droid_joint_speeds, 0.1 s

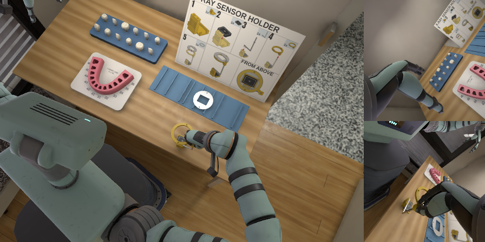R joints 137 90 -120 127 -53 55 106, 392 -175 151, -1 1 -100, -10 100 1, 6, tips 12 29 105, 18 47 106, 3 48 106. L joints -7 100 71 110 144 -123 72, 385 408 349, 0 0 -100, -100 0 0, 81, tips 13 10 103, 18 -89 104, 3 -90 105. Torso joints 152. Base. Camera 228 -260 961, 24 20 -95, 65 -76 0

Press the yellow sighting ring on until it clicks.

[-0.02, -0.01, 0.00, 0.00, 0.00, -0.02, -0.01, 0.98, 0.000, 0.000, 0.000, 0.000, 0.000, 0.000, 0.000, -0.002, -0.009, 0.00, 0.00, 0.00, 0.00, 0.00, 0.00, 0.00, 0.00, 0.000, 0.000, 0.000, 0.000, 0.000, 0.000, 0.000, 0.000, 0.000, 0.000, 0.000, 0.000, 0.00]
